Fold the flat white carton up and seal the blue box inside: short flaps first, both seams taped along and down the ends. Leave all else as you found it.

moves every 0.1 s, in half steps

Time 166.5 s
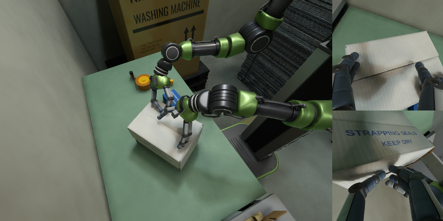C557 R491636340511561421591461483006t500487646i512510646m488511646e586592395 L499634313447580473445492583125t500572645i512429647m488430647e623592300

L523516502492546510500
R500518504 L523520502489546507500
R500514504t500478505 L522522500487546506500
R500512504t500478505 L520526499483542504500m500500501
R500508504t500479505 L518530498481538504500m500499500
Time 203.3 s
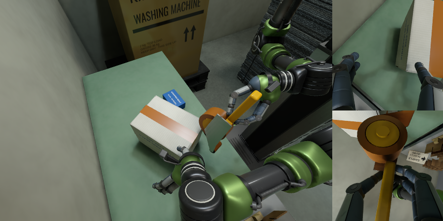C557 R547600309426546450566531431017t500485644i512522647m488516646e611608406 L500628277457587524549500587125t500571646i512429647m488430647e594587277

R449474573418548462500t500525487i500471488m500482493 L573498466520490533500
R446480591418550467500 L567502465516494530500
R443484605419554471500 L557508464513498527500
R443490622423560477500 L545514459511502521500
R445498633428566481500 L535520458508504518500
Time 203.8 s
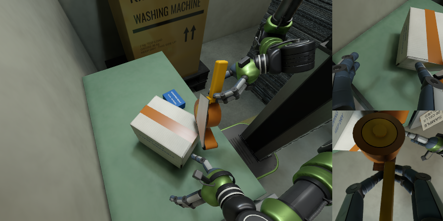C557 R535597330417535456535470411017t500485644i512521647m488517647e614607412 L511629269440573532547500588125t500572646i512429647m488429646e612598276

R450510644432572487500 L526526459507506515500
R452520649436578488500m500480492 L521530463508506514500
R453532653440582490500 L518530468508506514500
R451542651442586491500 L517528479508504514500
R449554645444586489500 L517524489508500514500
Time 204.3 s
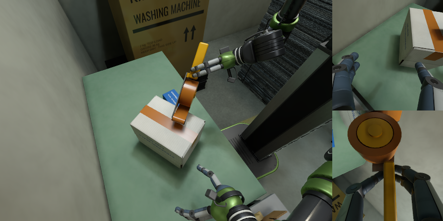C557 R523603362405530494483431429016t500486644i512520647m488517647e623605416 L515635262434565538550500586125t500572646i512429647m488429646e615598273

R444566637444588489500 L515520499510498514500
R436578628445588488500 L515516510511496515500
R427588618445586488500 L514512518513494516500
R417596612449584487500t500524488i500475488m500479490 L516510525513494516500
R406600606454580487500 L516504532513494516500
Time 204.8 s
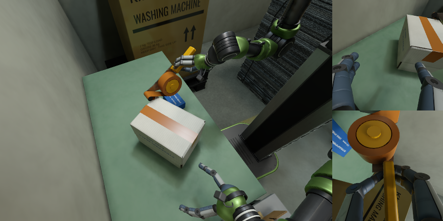C557 R508621389418545536447417483016t500485644i512519647m488517647e620607404 L518638265426554541548498588125t500572646i512429647m488429646e620601275

R397604598461576485500 L517502539513494516500
R391606591467570481500 L518500543513496516500
R389604584472564479500 L519500546516500515500
R392598577474558477500 L518498549516502515500
R403590570474552477500 L519498552514504514500
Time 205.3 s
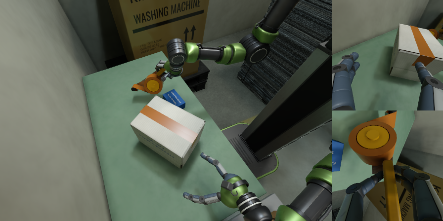C557 R486644408451565557438427530016t500485644i512518647m488518647e591606395 L521638274421541545547494588125t500572646i512429647m488429646e627604281

R415582562470548478500 L520498555513504516500
R434574554458544480500 L523496558511506515500
R450566547446540486500 L524496560511506517500
R466558538430540497500 L526496561510508519500
R477550532421540506500 L526496561510508519500
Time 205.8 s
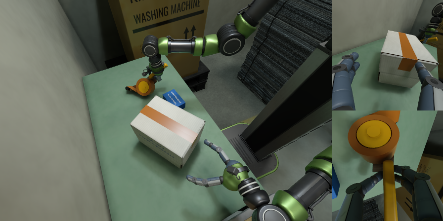C557 R474661418476588541447453570016t500485644i512518646m488517646e565597401 L525637287419528551551493586125t500572646i512429647m488429646e634606286

R486544525413538516500 L524498560508506518500
R490540522410538523500 L520498559506506517500
R497542518413534531500i500478492 L518502560506504517500
R505548515425530534500 L514502554504504517500
R514550509449520534500 L509502538504502512500
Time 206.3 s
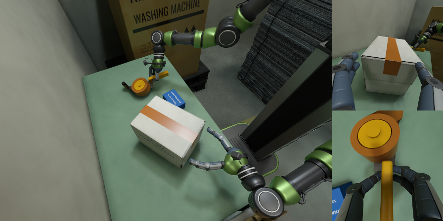C557 R472671421463593492473497596016t500484645i512517645m488516646e566596414 L528637299418515555555495584125t500572646i512429647m488429646e639607291

R520550503473510532500 L506500517
R522546500489502530500
R519544496496500526500
R514536497499500521500
R513530501498500516500
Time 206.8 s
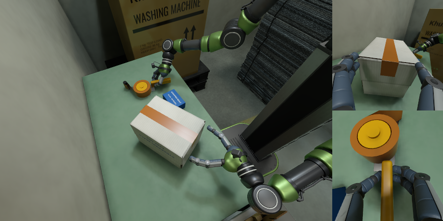C557 R475680421445582486475500597016t500484645i512517645m488516646e574599415 L528637300418513555555496583125t500572646i512429647m488429646e640607291

R508518501
hold
hold
hold
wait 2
R502498501500500500500
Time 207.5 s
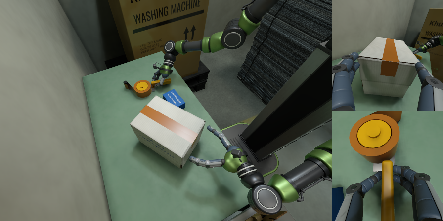C557 R475682422442580485475500597016t500484645i512517645m488516646e574599415 L529637300418513555555496583125t500572646i512429647m488429646e640607291

hold
hold
hold
R503498499499500502500t500527486i500479492
hold
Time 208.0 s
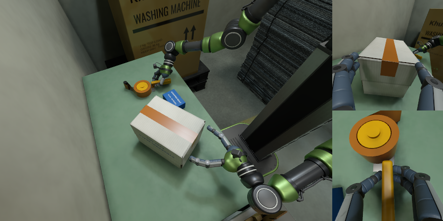C557 R475681422441580485475500597016t500484645i512517645m488516646e575600415 L528637300418513555555496583125t500572646i512429647m488429646e640607291

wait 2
Rt500525487i500480493m500481492
R502498501501500498500t500513495i500490497m500491497
Rt500499500i500499500m500500501
Rt500498500i500501500m500501500
Rt500498500i500503500m500503500
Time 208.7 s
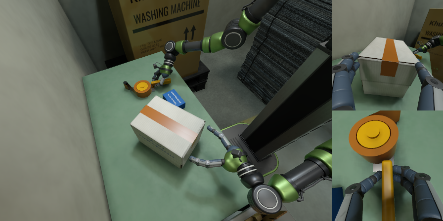C557 R475681422441580485475500597020t500481645i512518646m488518647e575600415 L528637300418513555555496583125t500572646i512429647m488429646e640607291

Rt500497500i500504500m500504499
Rt500490500i500510500m500509500
Rt500483500i500516501m500516500
Ri500513501
hold
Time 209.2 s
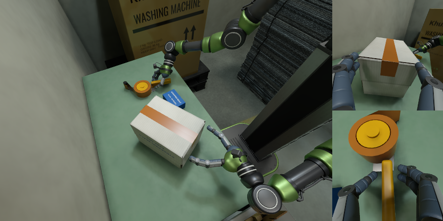C557 R475682422441580485476500597048t500467646i512532647m488531646e575600415 L528637300418513555555496583125t500572646i512429647m488429646e640607291

Rm500504500
hold
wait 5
R503494497501500498500
R508486497
R511472498500500496500
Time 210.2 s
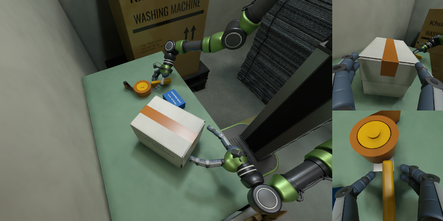C557 R476680422442580485475500597055t500463645i512535647m488535646e575600415 L528637300418513555555496583125t500572646i512429647m488429646e640607291

R515454499
R505436481493504491500 L503498499498500499500
R488424448481510482500 L504498500
R471418412470518472500 L504498501497500497500
R463418390462524464500 L504500501
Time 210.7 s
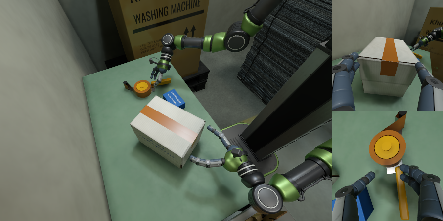C557 R474667413451585480483513598055t500463645i512535647m488535646e577601412 L529637301418515555555496583125t500572646i512429647m488429646e640607291

R460420376458526458500
R459424367455528455500 L504498501
R458426362453530454500 L506498502498502499500
R460428357452532452500
R460430357452532452500 L506498502
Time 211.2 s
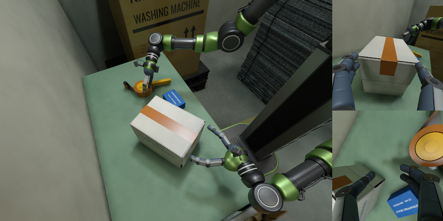C557 R465652384474588460514545588055t500463645i512535647m488535646e568598407 L529637301418516555556497583125t500572646i512429647m488429646e640607291

R460432357453532450500 L506498502502500501500
R463436360452530452500 L505500504
R466438365454530453500 L505500504
R468444375458530454500 L505500504501500503500
R471446384463528456500 L505498504503500503500
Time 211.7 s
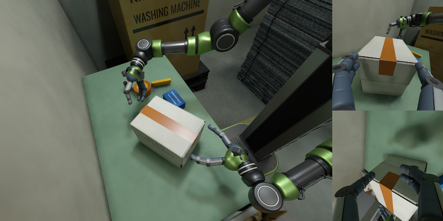C557 R457639355492577436550559564055t500463645i512535647m488535646e557592401 L529638302418515555556496583125t500572646i512429647m488429646e641607292

R478460410472520468500
R488476446484512481500 L502498501501500503500
R497488480492506493500 L502498501
hold
hold
